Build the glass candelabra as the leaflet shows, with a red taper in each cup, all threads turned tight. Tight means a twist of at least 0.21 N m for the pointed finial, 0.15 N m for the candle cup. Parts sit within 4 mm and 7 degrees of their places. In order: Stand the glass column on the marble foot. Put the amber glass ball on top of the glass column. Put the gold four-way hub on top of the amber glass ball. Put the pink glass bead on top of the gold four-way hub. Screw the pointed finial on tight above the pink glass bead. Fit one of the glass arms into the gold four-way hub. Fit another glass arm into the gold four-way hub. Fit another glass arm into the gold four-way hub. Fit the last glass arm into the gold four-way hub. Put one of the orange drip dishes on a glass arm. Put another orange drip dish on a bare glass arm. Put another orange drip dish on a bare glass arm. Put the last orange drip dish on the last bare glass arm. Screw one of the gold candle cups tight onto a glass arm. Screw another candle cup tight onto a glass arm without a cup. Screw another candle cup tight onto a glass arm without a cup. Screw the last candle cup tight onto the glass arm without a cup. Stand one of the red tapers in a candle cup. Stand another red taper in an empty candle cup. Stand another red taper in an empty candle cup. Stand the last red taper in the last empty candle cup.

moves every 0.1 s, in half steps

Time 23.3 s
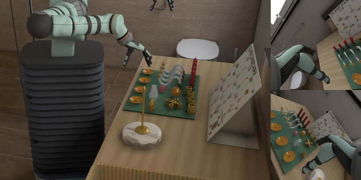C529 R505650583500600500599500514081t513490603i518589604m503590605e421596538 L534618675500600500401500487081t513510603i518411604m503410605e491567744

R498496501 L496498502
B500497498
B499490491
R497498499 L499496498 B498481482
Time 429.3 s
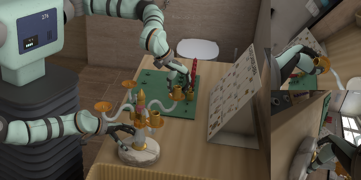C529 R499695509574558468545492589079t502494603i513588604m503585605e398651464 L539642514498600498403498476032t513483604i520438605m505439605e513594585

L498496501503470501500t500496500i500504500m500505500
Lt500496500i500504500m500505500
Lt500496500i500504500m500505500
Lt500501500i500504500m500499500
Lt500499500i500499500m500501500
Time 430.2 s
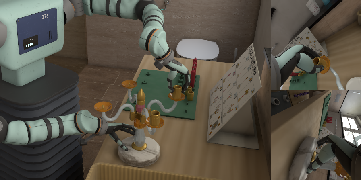C529 R499695509574558468545492589079t502494603i513588604m503585605e398651464 L538642514498600500402498483023t514479604i520443605m505443605e513594585

L498498501497570499500t500487497m500507498
L500498500498576501500t499485496i499507498m500508497
L500498500498578501500t500484496i499508498m500509497
L498498501497578499500t500483495
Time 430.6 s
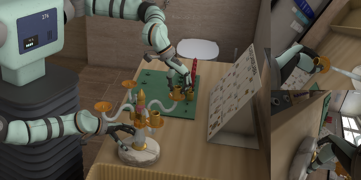C529 R499695509574558468545492589080t502494603i513588604m503585605e398651464 L538642514497600500407498537023t514479604i520443605m505443605e515600598

L499498503496578500500
L498500501496580502500
L500500500498580501500
L500498500497578499500
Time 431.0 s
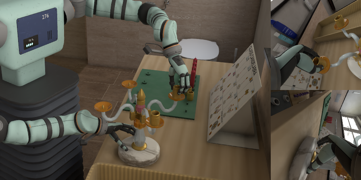C529 R499695509574558468545492589080t502494603i513588604m503585605e398651464 L538642514498600500445499583022t514478604i520443605m505443605e515604607

L498498501496576500500
L498498501498578501500
L500500500498578501500
L499498498497578499500
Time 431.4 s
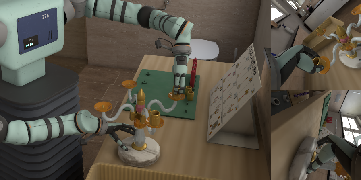C529 R499695509574558468545492589080t502494603i513588604m503585605e398651464 L538642515497600499500501600022t514478604i520443605m505443605e515608605

L497498499497576499500
L498498501499564498500
L500498500499548498500t499488497i499506499m500507498
L500498500499526498500t500496499i500502499m500502499
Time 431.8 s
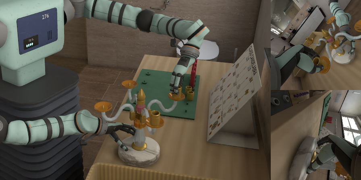C529 R499695509574558468545492589080t502494603i513588604m503585605e398651464 L538642515497600499547502588023t514479604i520443605m505443605e513608594

L498498501500508500500t500501500i500499500m500499500
L498498501t500501500
L500498500502500499500t500501500i500498500m500498500
Lt500502500i500497500m500498500
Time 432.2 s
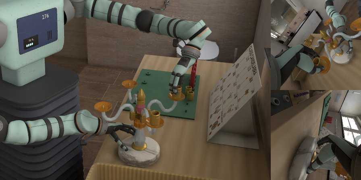C529 R499695509574558468545492589080t502494603i513588604m503585605e398651464 L538642515497600499550502586027t514481605i520442605m505442605e513608593

Lt500505500i500494500m500493500
Lt499508500i500492500m500491500
Lm500493500
Lt499504500
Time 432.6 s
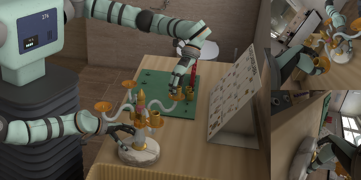C529 R499695509574558468545492589080t502494603i513588604m503585605e398651464 L538642515498600499550502586041t513487605i520434605m505433606e513608593

hold
hold
hold
L497498499500486500500
L497500499499468503500
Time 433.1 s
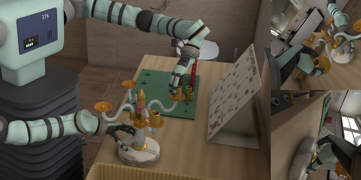C529 R499695509574558468545492589080t502494603i513588604m503585605e398651464 L538642514498600499543502590044t513489605i520433605m505432606e513608594

L501500502501444502500
L501498502503420501500
L498498501503410501500
L497498499501410502500
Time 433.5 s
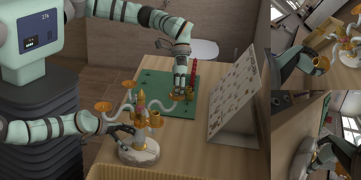C529 R499695509574558468545492589080t502494603i513588604m503585605e398651464 L538642515497600500485500599044t513489605i520433605m505432606e515607606

L499498498501408502500e503482514
L499498498501408502500
L501498497503408501500
L502498499503408501500
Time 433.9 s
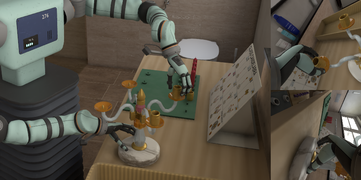C529 R499695509574558468545492589080t502494603i513588604m503585605e398651464 L538642514496600499425498566044t513489605i520433605m505432606e515602606

L502498499503408501500
L500498500504406500500t500496500i500503500m500503500
L500496500504408500500t500494500i500505500m500505500
L499496498504412500500i500505500m500505500
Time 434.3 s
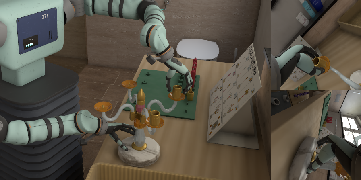C529 R499695509574558468545492589080t502494603i513588604m503585605e398651464 L538642514497600497400497502036t513485605i520436605m505436606e514597593

L500498500504424500500t500495500i500505500m500506500
L500498500504444500500t500496500i500505500m500506500
L500496500503470501500t500496500i500505500m500506500
Lt500496500i500505500m500506500
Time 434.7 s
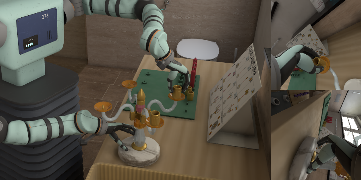C529 R499695509574558468545492589079t502494603i513588604m503585605e398651464 L538642514497600498405497468026t513481605i520442605m505442606e512593582

Lt500495500i500505500m500501500
Lt500501500i500505500m500500499
L498500501t500495498i500502499m500504498
L498500501500506500500t501488497i499504498m500508497
L498498501500520500500t501486496i499505498
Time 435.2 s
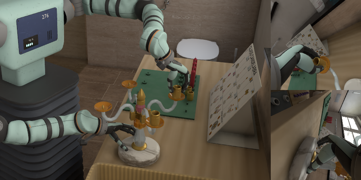C529 R499695509574558468545492589080t502494603i513588604m503585605e398651464 L538642514497600498405497470024t513480604i520444605m506443605e512593582

L500498500500536500500t500487497
L500498500498556501500i499506499m499507498
L498498501497572499500m499508498
L498498501497578499500t500485496i499507498
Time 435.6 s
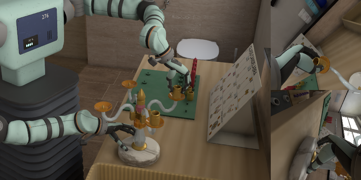C529 R499695509574558468545492589080t502494603i513588604m503585605e398651464 L538642514497600499400497509023t514479604i520444605m505443605e514597592

L498498501497578499500t500484496i499508498m500509497
L498498501497578499500t500483495m500510496
L500498500496578500500i499508498
L500498500496578500500
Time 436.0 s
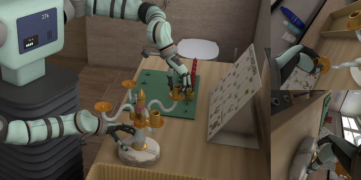C529 R499695509574558468545492589080t502494603i513588604m503585605e398651464 L538642514497600499423499564022t513479604i520444605m505443605e515602604

L499498503497578499500
L498498501498578501500
L500498500498578501500
L500498500496578500500
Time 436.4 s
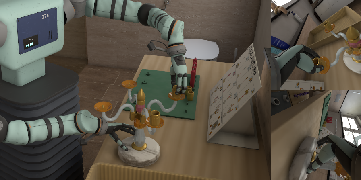C529 R499695509574558468545492589080t502494603i513588604m503585605e398651464 L538642514497600499472500596022t513479604i520444605m505444605e515606607

L500498500496578500500
L500498500497578499500
L500498500497576499500
L500498500499564498500
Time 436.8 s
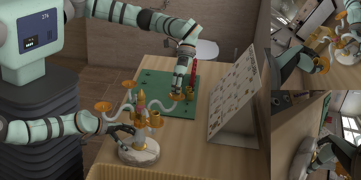C529 R499695509574558468545492589080t502494603i513588604m503585605e398651464 L538642514497600498530503595022t514479604i520444605m505443605e514609599

L498498501500548500500t499487497i499506499m500507498
L498496501500526500500t500496499i500502499m500502499
Lt500501500i500499500m500499500
L500498500t500501500i500499500m500499500
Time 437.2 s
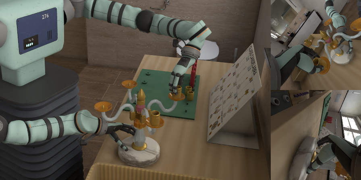C529 R499695509574558468545492589080t502494603i513588604m503585605e398651464 L538642515497600498550503586025t514481604i520443605m505442606e513608593

Lt500501500i500498500m500498500
Lt500502500i500498500m500498500
Lt500505500i500494500m500494500
Lt500508500i500491500m500492500
Lt499506500
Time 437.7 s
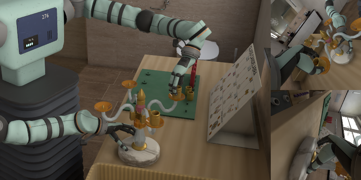C529 R499695509574558468545492589080t502494603i513588604m503585605e398651464 L538642515497600498550503586036t513485605i520437605m505436606e513608593

hold
hold
hold
hold
L500498500500488500500
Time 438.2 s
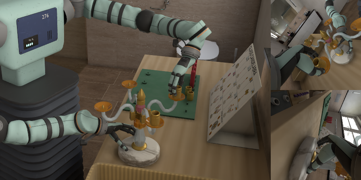C529 R499695509574558468545492589080t502494603i513588604m503585605e398651464 L538642514497600498549503587043t513488605i520433605m505433606e513608593

L500498500502470499500
L501500502503442501500
L500500500503420501500
L498498501503410501500
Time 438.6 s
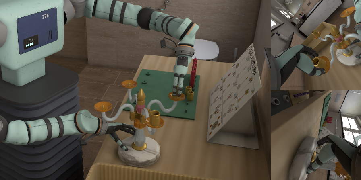C529 R499695509574558468545492589080t502494603i513588604m503585605e398651464 L538643515498600500503500600043t513488605i520433605m505433606e514608603

L498498501501408502500
L499498498501408502500
L499498498501410502500
L501496497503408501500
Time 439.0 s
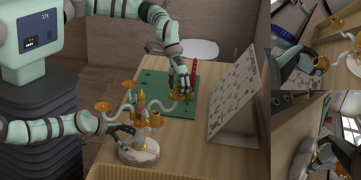C529 R499695509574558468545492589080t502494603i513588604m503585605e398651464 L538642515497600499438499578043t513488604i520433605m505433606e515602607

L501498497503408501500
L499498498503408501500
L499498498503406501500t500496500i500503500m500503500
L502496499504408500500t500494500i500505500m500506500
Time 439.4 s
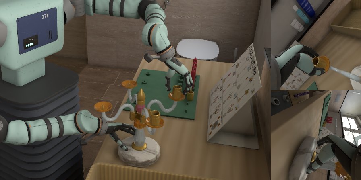C529 R499695509574558468545492589080t502494603i513588604m503585605e398651464 L538643514496600498402497519040t513487605i520434605m505434606e515597597

L502496499504412500500i500505500
L500498500504424500500t500495500i500505500m500506500
L498498501504444500500t500496500i500505500m500506500
L498496501503470501500t500496500i500505500m500506500
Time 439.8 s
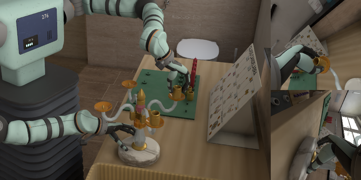C529 R499695509574558468545492589079t502494603i513588604m503585605e398651464 L538642514497600498405497470028t513481605i520440605m505442606e512592583

Lt500496500i500505500m500506500
Lt500501500i500505500m500501499
Lt500499500i500501500m500503499
L500500500500502500500t501491498i500503499m500505498
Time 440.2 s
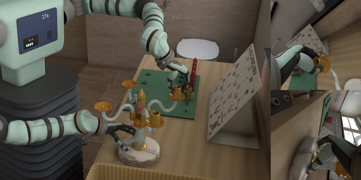C529 R499695509574558468545492589080t502494603i513588604m503585605e398651464 L538642514497600499405497469026t513482605i520443606m505443606e511591582

L500500500500504500500t501484496i499505498m500508497
L498498501500518500500t501486496
L498498501500538500500i499506499
L500498500497558499500
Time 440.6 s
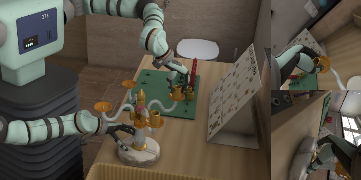C529 R499695509574558468545492589079t502494603i513588604m503585605e398651464 L538642514497600499401497489023t514479604i520443605m505444605e513593586

L500498500497570499500t500488497
L498498501497576499500t500486497i499507498m500509497
L498498501497578499500t500484496i499508498
L498498501497578499500t500482495i499509497m500510496
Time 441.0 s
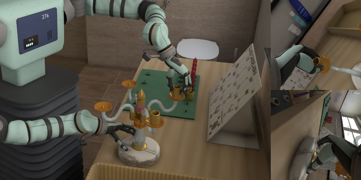C529 R499695509574558468545492589080t502494603i513588604m503585605e398651464 L538642514498600499411498545022t514479604i520444605m506444605e515598599

L498498501498578501500
L498500501498580501500
L500500500496578500500i498508498m499510497
L500498500496578500500
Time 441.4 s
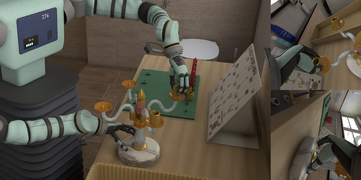C529 R499695509574558468545492589080t502494603i513588604m503585605e398651464 L538642514498600499452499587022t513479604i520444605m505444606e515603607

L498498501497578499500
L498498501498578501500
L500498500498578501500
L500498500497578499500
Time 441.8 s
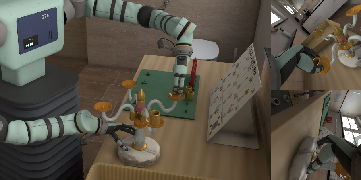C529 R499695509574558468545492589080t502494603i513588604m503585605e398651464 L538642515497600499509501600022t513479604i520444605m505444606e515606605

L500498500497576499500
L499498498499564498500
L497498499499546498500t500487496i500506498m500507497
L498498501499526498500t500495499i500502499m500502499
